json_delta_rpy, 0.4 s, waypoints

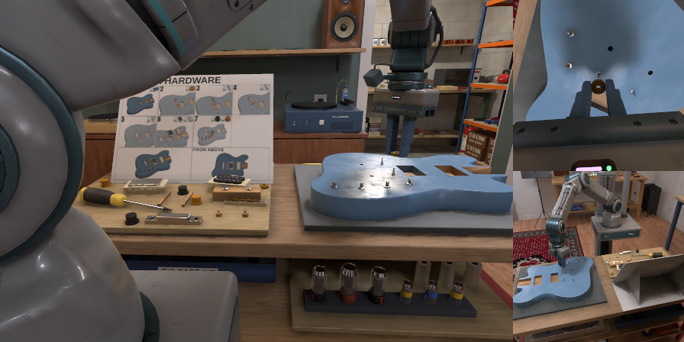R 531 -398 975, 0 0 -100, 82 57 0, 19. Camera -96 -152 1134, 95 7 -31, 7 -100 -2

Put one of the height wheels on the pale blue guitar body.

{"arm": {"position": {"x": -0.1, "y": -0.3, "z": -22.5}, "rotation": {"roll": 0.1, "pitch": 0.5, "yaw": 0.0}, "grip": 0.15}}
